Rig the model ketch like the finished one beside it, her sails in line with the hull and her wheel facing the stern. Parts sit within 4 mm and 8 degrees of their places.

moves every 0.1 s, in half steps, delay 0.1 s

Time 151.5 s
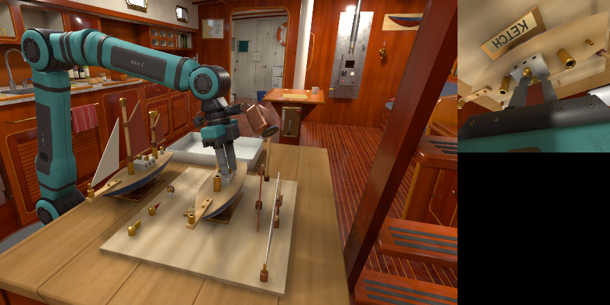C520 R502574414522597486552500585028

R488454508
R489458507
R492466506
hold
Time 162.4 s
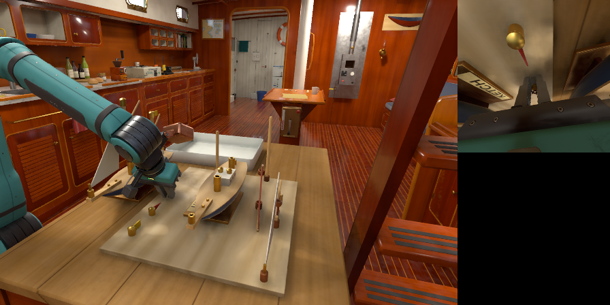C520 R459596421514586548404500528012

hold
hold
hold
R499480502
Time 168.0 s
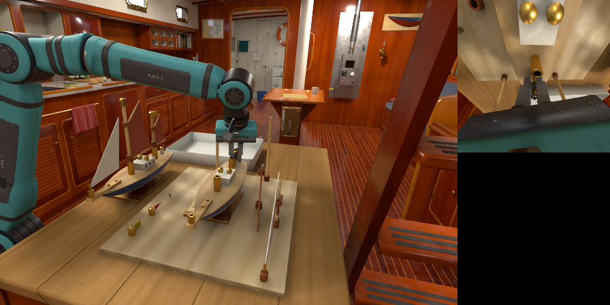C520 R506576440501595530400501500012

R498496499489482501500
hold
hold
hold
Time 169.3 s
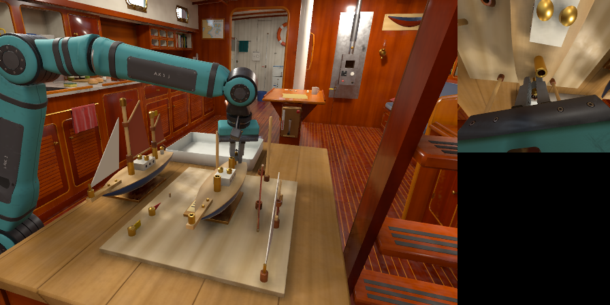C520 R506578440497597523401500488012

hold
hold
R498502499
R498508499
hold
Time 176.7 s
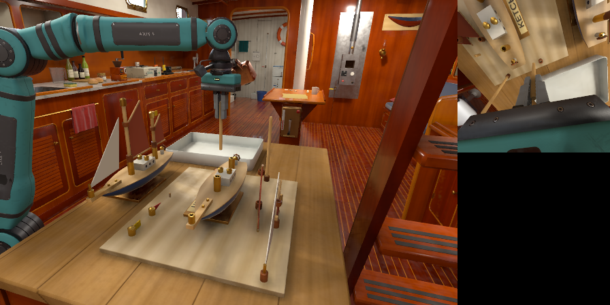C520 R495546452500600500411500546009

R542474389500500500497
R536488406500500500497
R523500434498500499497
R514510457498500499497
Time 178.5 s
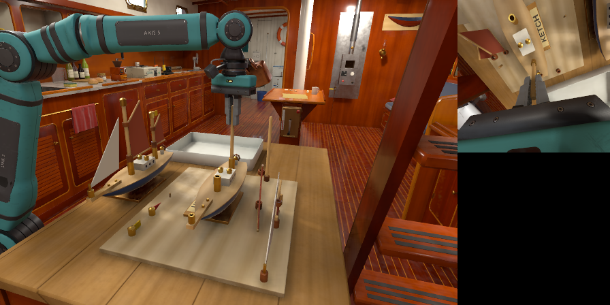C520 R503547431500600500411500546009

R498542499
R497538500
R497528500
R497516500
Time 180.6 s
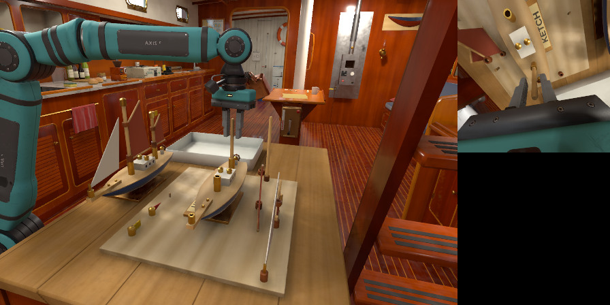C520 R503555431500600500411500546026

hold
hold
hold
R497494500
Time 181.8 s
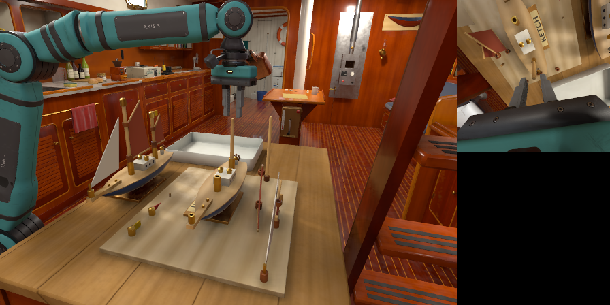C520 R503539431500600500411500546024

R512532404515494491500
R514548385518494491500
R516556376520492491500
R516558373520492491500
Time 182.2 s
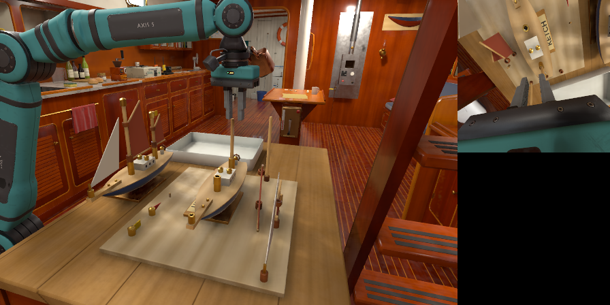C520 R505541419503600507410500544022

R517562372520492491500
R519560373520492491500
R521560374520492491500
R521562374520492491500
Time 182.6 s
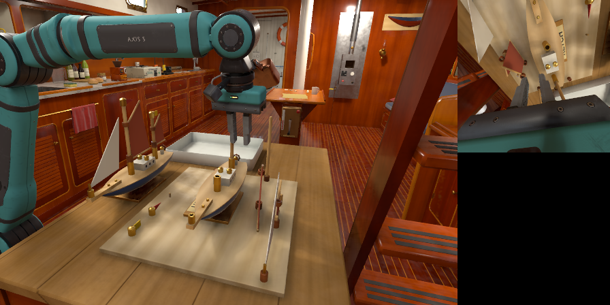C520 R508550399508598518408500540022

R522564376520492491500
R522562376520492491500
R524562377520492491500
R522562378519492492500
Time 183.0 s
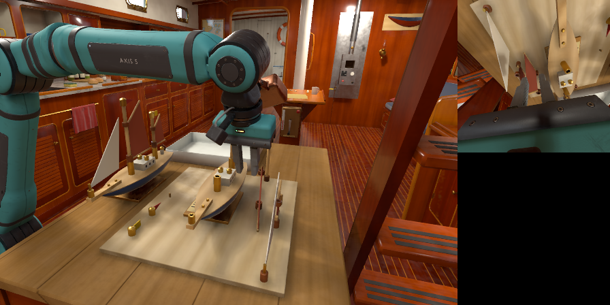C520 R511560380511595530406500535022

R523564381519492492500
R523564387518494494500
R522562401514494496500
R521556418508494496500
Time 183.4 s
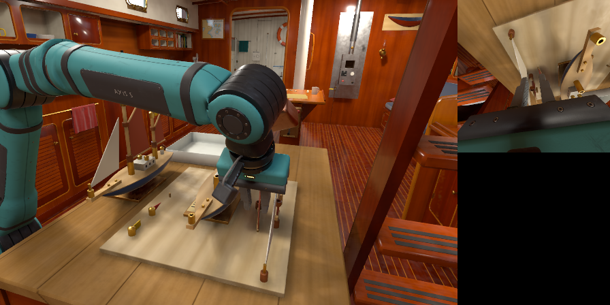C520 R515571361513590541405500531022

R515546447
R510534469
R505520488
hold
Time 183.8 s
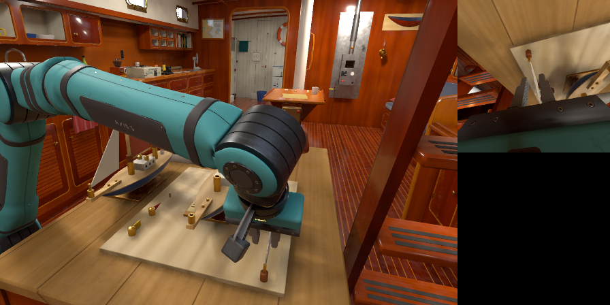C520 R518579350514588545404500529022

hold
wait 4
R499496504
hold
hold
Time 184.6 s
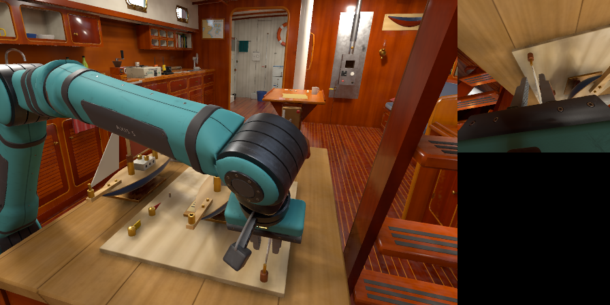C520 R518581349514589544404500529022

R501510508
R503522515
R505542525
R507550532
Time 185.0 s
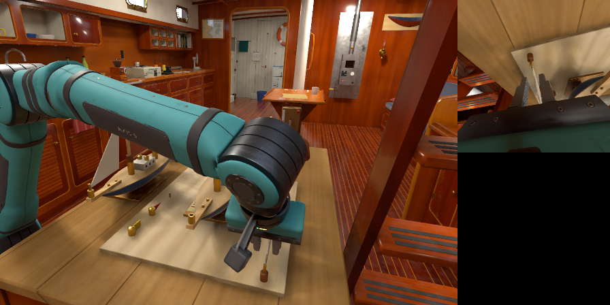C520 R519583350514589544404500529022

R506548531
R504538524
R501522514
R499510507500500500500
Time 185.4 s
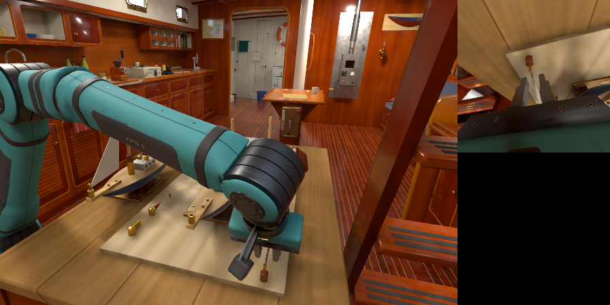C520 R520590355514589544404500529022

hold
hold
R499498502500500500478
hold
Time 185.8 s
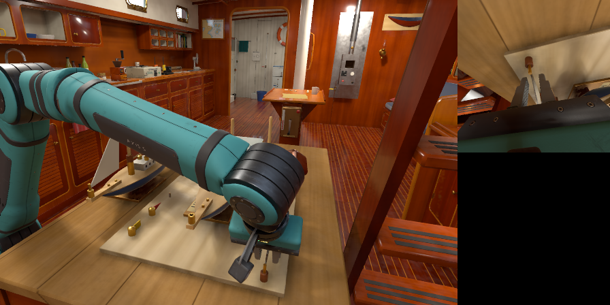C520 R520591355514589544404500529022

hold
hold
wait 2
R499478502
R499456502
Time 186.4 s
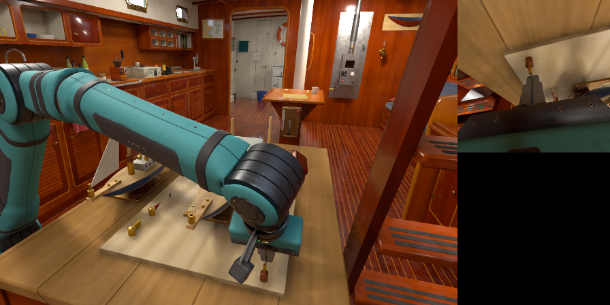C520 R520591355514589545404500529001

R497422503
R491400505500500500500
R469392516
R443392525503498500500
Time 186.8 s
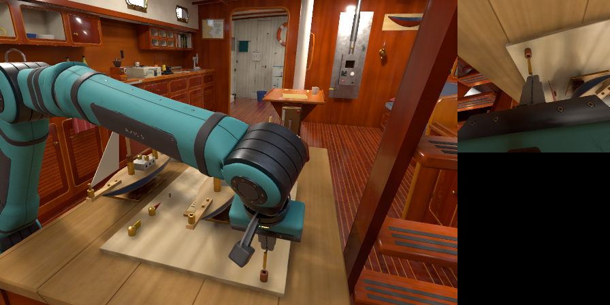C520 R520583355514589544404500529001

R410408540504498498500
R390426549
R377450554504500498500
R375464555
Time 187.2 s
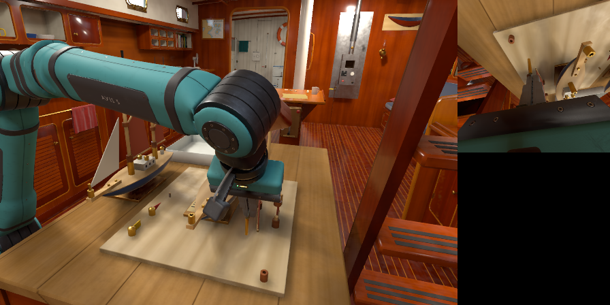C520 R509568360514588546404500528001

R386478551503500500500
R401488545
R429502532503498500500
R454510522
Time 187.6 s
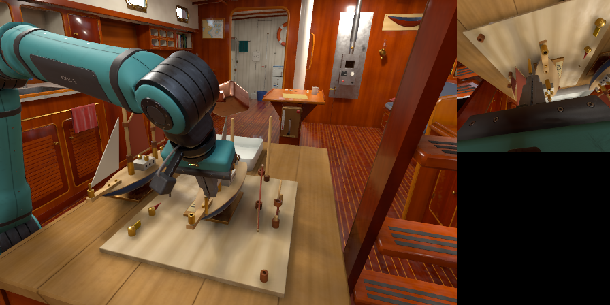C520 R491564368515587547404501528001

R475510511
hold
hold
hold
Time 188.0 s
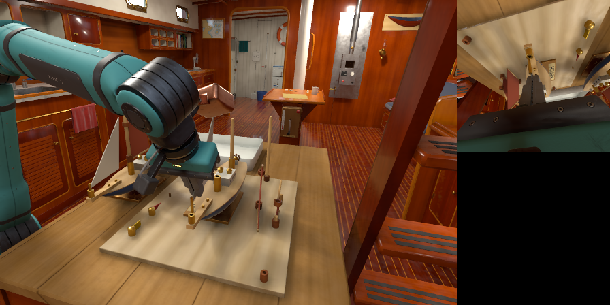C520 R486565370514586548404501527001

hold
R497500503
R497504503
R497506503
R499508502
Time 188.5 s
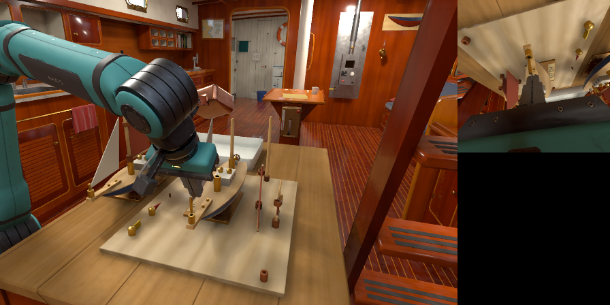C520 R485566370514586548404500527001

R499508502
R499506502
hold
hold
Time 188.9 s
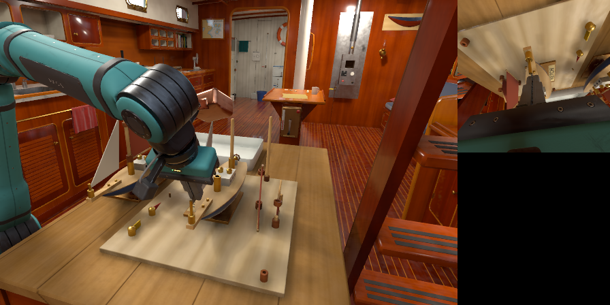C520 R485568370514586548404500527001

hold
R499502502
R499506502
R499512502
R497512503
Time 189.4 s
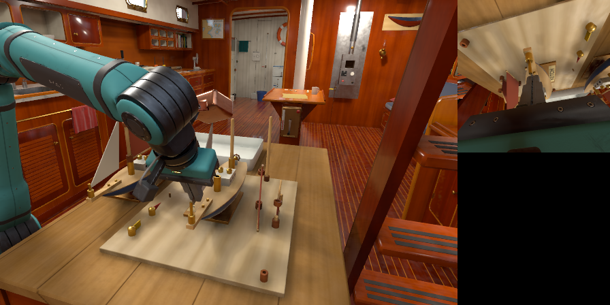C520 R485568370514586548404500527001

R497512503
R497510503
hold
hold
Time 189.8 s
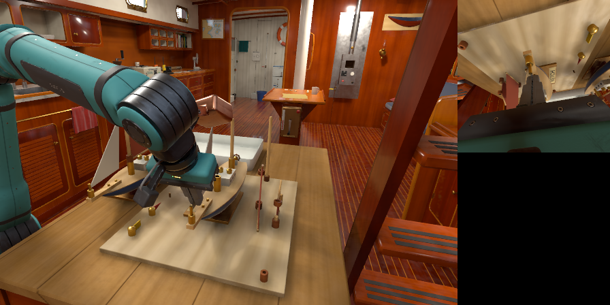C520 R485571370514586548404500527001

hold
hold
R500498503500500500521
hold
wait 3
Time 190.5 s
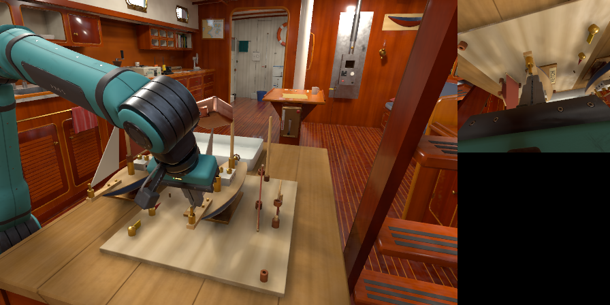C520 R485571370514586548404500527001

hold
hold
hold
R494478492
R492460481
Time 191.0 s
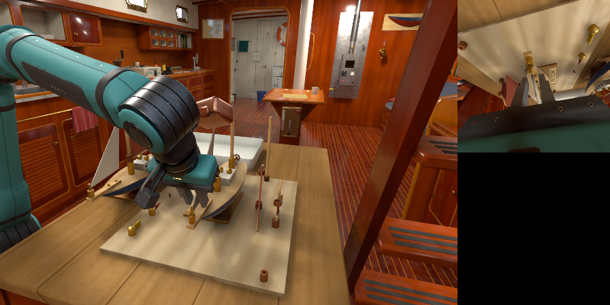C520 R485571370514586548404500527022

R488436467
R489424463500500500510
R501434470499496502500
R523454485499492502500
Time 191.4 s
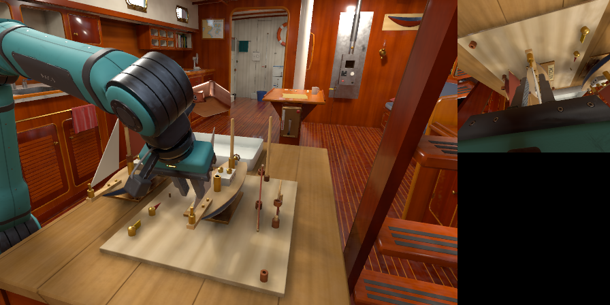C520 R484562365514586548404500527031

R555486509499486502500
R585514529499480502500
R607530547499476502500
R619538554497472500500
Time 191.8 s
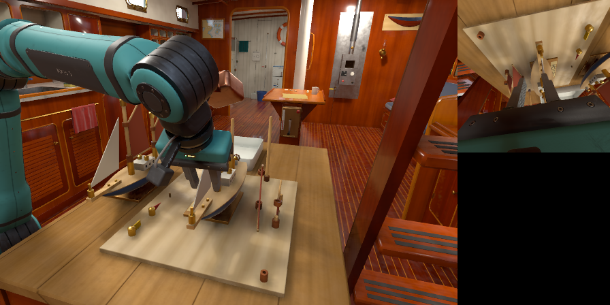C520 R493560366510587549402500520032

R621540558497470500500
R621540561497470500500
R620538562497472500500
R615538561497474500500
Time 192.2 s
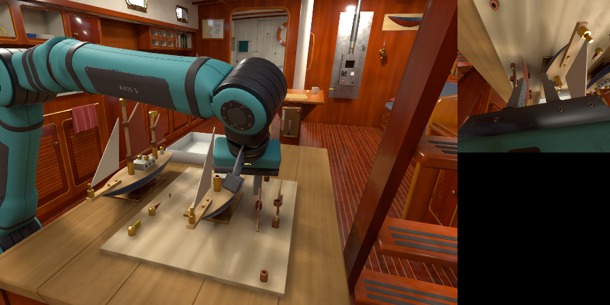C520 R512566374501588548400499504032

R601536557497476500500
R583532550500480500500
R557528541500484500500
R534522531500488500500
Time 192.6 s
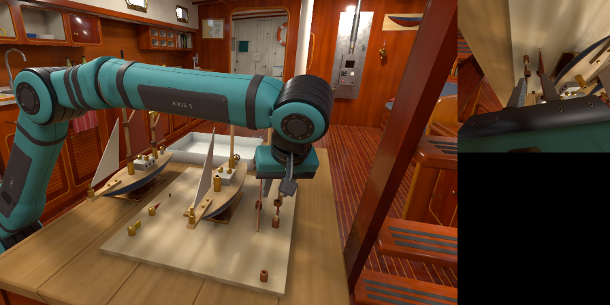C520 R527572382495588547400498491032

R515514520
hold
hold
hold
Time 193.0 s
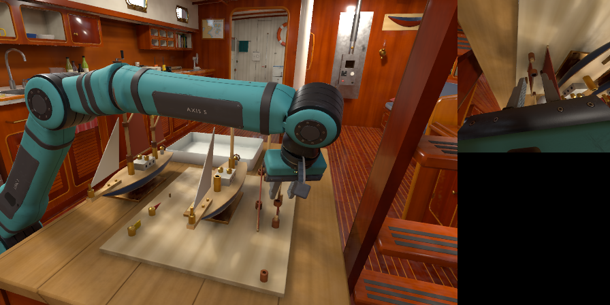C520 R531575385493588546401498487032

hold
R498508506
R495520512
R495534519
R495542525
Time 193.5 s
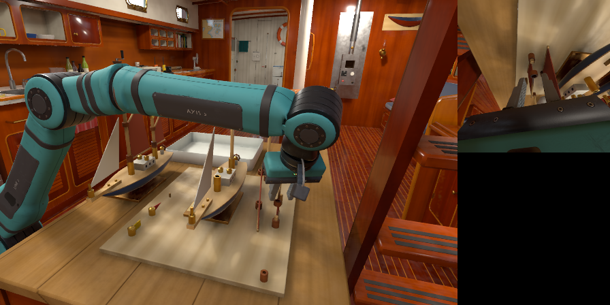C520 R530577386493588547401498487032

R495540525
R496532520
hold
hold
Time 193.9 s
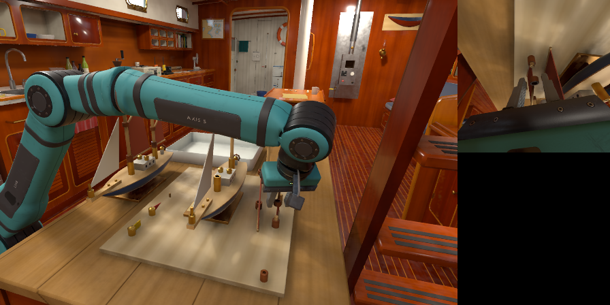C520 R530583390492588547401498487032

R497500503
hold
R499498502500502500480
hold
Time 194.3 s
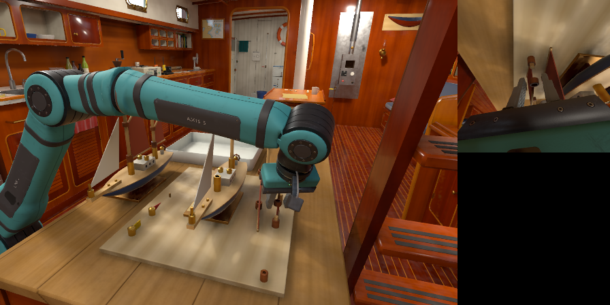C520 R530584390493588546401498487031

hold
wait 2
R499496502498500499494
hold
hold
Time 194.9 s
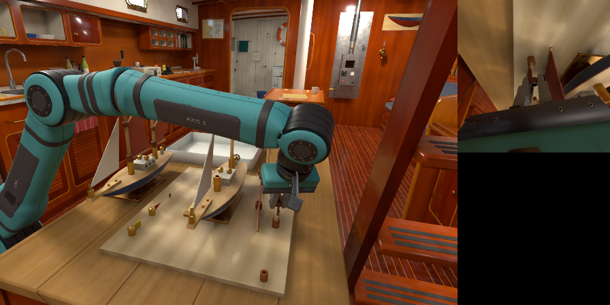C520 R530584390493588546401498488016

hold
R497478500501500498500
R497456500
R497430500
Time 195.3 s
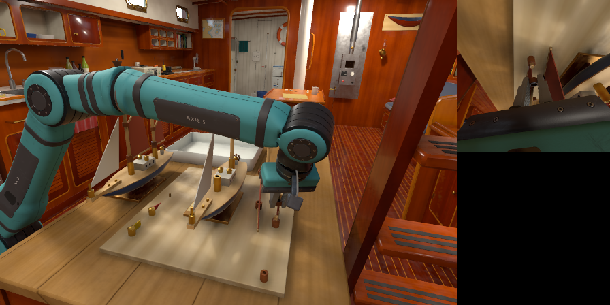C520 R530583390493588546401498488016

R497408503
R498386506
R496366507
R493354515
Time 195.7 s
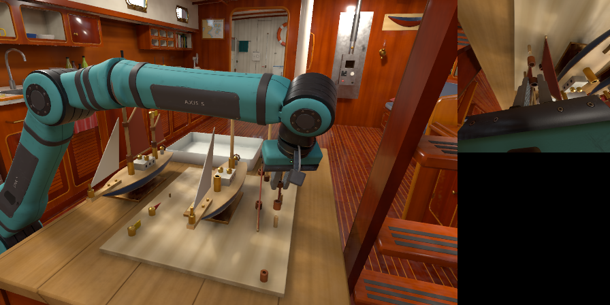C520 R530569390494588547401499488016

R487352525503500500500
R477356543
R469362560
R456376578
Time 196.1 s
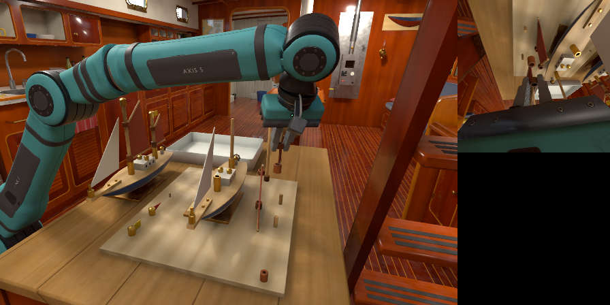C520 R528547394494588547401499488016

R445390595503500500500
R437412608
R429430615503500500500
R422446620
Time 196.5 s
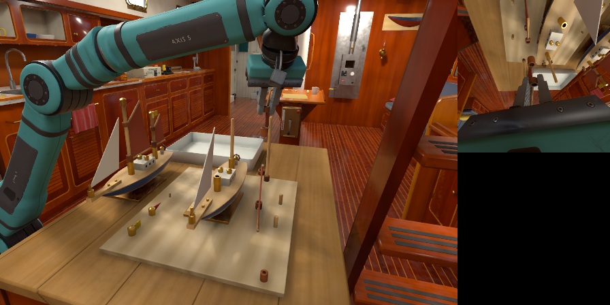C520 R520530408494587548401499488016

R419460617503500500500
R422476607
R432490589
R449504565501500498500
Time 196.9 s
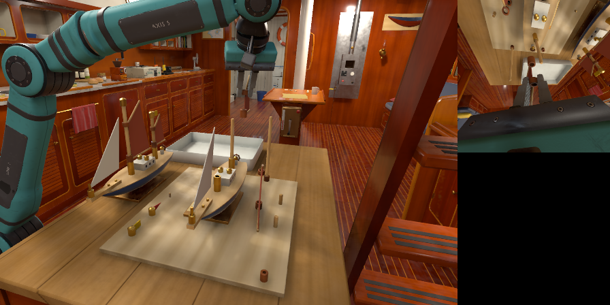C520 R509525426494587549401500488016

R467510540
R481510520
hold
hold
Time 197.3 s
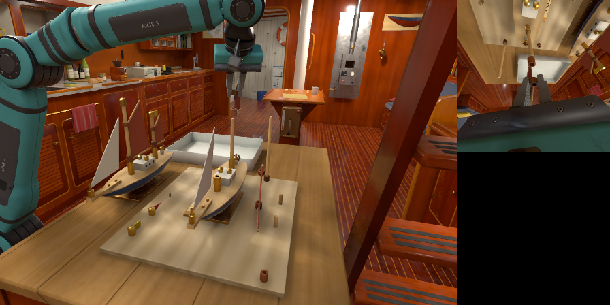C520 R504526433494587549401500488016

hold
hold
R497498500
hold
hold
R497498497
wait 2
